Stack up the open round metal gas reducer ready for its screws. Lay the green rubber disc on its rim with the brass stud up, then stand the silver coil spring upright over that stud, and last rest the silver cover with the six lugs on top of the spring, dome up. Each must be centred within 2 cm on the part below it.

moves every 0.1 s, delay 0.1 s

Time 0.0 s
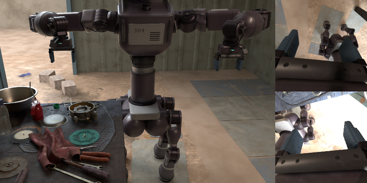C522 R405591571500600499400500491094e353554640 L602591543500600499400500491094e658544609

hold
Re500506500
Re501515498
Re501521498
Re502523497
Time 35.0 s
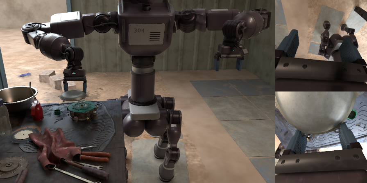C522 R427621539502596473400500491074e358564604 L602591543500600499400500491094e658544609

R511517505
R504515502
R500511501
R500507500
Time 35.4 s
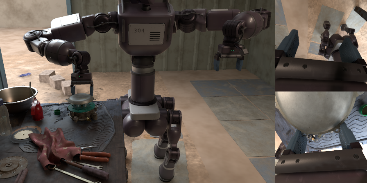C522 R433627542502596473400500491074e360573603 L602591543500600499400500491094e658544609

R500505500
R500503500
R500502500
hold
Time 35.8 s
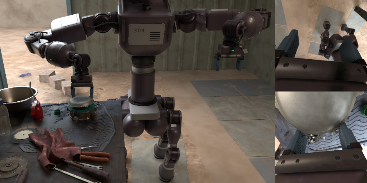C522 R432630542502596473400500491074e360574603 L602591543500600499400500491094e658544609

hold
R500500500500500500516
hold
hold
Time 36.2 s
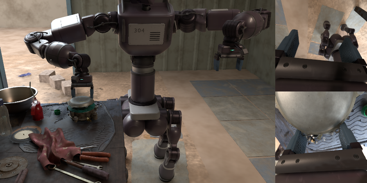C522 R433630542502596473400500491074e360575603 L602591543500600499400500491094e658544609

hold
hold
hold
R500499501
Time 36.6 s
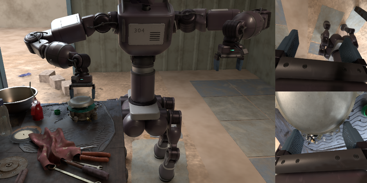C522 R433630542502596473400500491090e360575603 L602591543500600499400500491094e658544609

R499496509501500500500
R498493518502500500500
R495485523504500500500
R489479521505500501500
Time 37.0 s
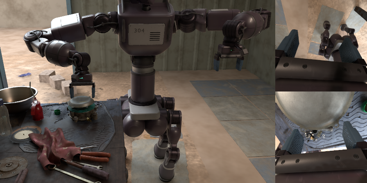C522 R432629545502597474400500491090e359572605 L602591543500600499400500491094e658544609

R475479504506500501500
R463482486506500500460
R455485474507500500500
R454489473507500500500
